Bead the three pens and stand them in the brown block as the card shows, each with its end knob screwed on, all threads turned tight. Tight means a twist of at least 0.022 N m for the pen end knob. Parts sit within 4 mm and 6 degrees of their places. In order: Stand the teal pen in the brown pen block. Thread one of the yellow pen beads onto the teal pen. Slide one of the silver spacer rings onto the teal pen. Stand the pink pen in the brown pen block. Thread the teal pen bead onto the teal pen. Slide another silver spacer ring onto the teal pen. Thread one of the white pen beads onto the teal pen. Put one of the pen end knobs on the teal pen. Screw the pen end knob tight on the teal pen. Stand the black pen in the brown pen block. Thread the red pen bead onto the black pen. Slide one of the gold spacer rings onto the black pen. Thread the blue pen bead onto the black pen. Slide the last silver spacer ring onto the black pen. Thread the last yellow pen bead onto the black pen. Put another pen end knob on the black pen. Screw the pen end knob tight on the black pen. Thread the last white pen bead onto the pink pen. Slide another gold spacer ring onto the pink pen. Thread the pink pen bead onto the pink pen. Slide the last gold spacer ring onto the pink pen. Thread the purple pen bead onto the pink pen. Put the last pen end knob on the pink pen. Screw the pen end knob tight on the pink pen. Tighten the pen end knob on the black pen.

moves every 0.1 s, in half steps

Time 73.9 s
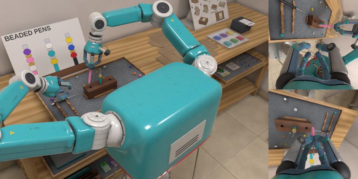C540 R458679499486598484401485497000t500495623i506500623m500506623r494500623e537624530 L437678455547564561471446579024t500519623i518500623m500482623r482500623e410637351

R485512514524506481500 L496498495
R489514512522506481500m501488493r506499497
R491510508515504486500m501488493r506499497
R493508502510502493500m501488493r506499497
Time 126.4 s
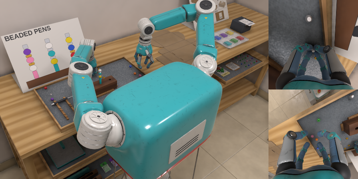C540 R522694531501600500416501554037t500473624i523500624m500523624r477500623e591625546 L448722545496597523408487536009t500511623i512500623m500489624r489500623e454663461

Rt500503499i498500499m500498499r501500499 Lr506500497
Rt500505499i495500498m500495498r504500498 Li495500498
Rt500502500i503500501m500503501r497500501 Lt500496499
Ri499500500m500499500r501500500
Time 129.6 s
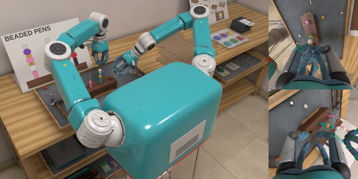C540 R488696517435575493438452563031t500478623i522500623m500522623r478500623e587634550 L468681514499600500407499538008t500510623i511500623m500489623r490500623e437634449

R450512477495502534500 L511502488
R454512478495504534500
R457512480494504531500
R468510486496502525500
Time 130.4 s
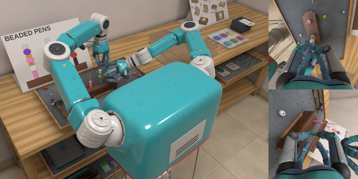C540 R476701512415553492456440567031t500478623i522500623m500522623r478500623e581657554 L469682513500600500407500538008t500510623i511500623m500489623r490500623e437634449

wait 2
L500498497
R501498498 L498500496
L495502494
L494504491
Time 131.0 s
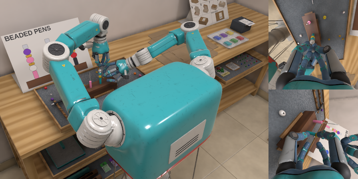C540 R476701512415553492456440567031t500478623i522500623m500522623r478500623e581657554 L468682513500600500407500538008t500510623i511500623m500489623r490500623e436635448

L494504491
L495502494
L496504495
L498506496
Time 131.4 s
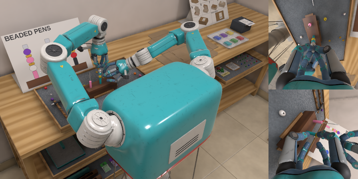C540 R476701512415553492456440567031t500478623i522500623m500522623r478500623e581657554 L467684511500600500407500538008t500510623i511500623m500489623r490500623e434635447

L500506497
L501506498i491501496m501508496r508501496
L501504498m501508496r508501496
Lm501508496r508501496
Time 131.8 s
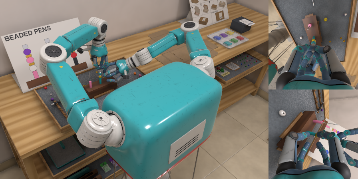C540 R476701512415553492456440567031t500478623i522500623m500522623r478500623e581657554 L467686511500600500407500538008t500510623i510500623m500489623r490500623e433636447

L501498498m501508496r508501496
Lm501508496r508501496
Li491501495m501508496r508501496
L501498498501522498500i491501495m501508496r508501496
L501498498501560498500i491501495m501508496r508501496
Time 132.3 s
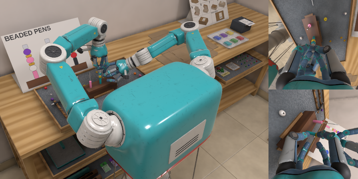C540 R476701512415553492456440567031t500478623i522500623m500522623r478500623e581657554 L467686511500600500410500544008t500510623i510500623m500489623r489500623e433637447

L500498500503584500500i492501496m501508496r508501496
L502498501503592500500m501508496r508501496
L503498500502594501500m501508496r508501496
L503498500502594501500i491501495m501508496r508501496
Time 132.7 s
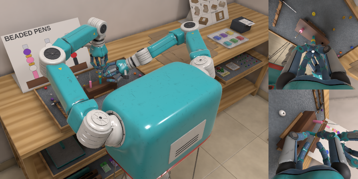C540 R476701512415553492456440567031t500478623i522500623m500522623r478500623e581657554 L467686511500600500457500590008t500510623i510500623m500489623r490500623e433639448

L500500500502594501500i491501495m501508496r508501496
L500500500502594501500i491501495m501508496r508501496
L501500498501594498500m501508496
L501500498501594498500m501508496
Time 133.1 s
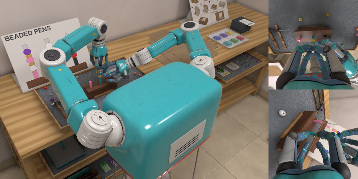C540 R476701512415553492456440567031t500478623i522500623m500522623r478500623e581657554 L467686512501600500526500596008t500510623i510500623m500489623r490500623e433641448

L500498500502594501500m501508496
L500498500502594501500m501508496
L501500498502594501500m501508496
L501500498503594500500m501508496
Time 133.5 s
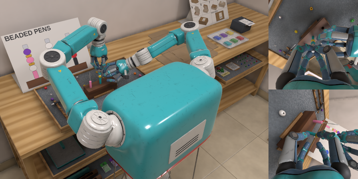C540 R476701512415553492456440567031t500478623i522500623m500522623r478500623e581657554 L467686512500600500583500556008t500510623i510500623m500489623r490500623e433643449

L501498498503594500500m501508496
L501498498502594501500m501508496
L501498498502594501500m501508496
L501498498503594500500m501508496
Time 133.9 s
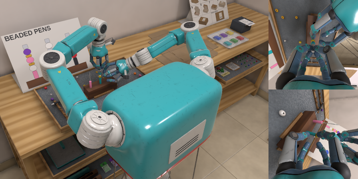C540 R476701512415553492456440567031t500478623i522500623m500522623r478500623e581657554 L467686512500600500599500488008t500510623i510500623m500489623r490500623e432644449

L501498498503594500500m501508496
L501500498502594501500m502508496
L503498500502594501500m502508496
L503498500502592501500m502508496
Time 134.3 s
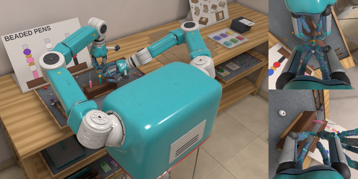C540 R476701512415553492456440567031t500478623i522500623m500522623r478500623e581657554 L467686512500600500567500426008t500510623i510500623m500489623r490500623e432645449

L500500500502592501500m502508496
L501498498502594501500m502508496
L501498498503594500500m502508496
L501498498501594498500m502508496
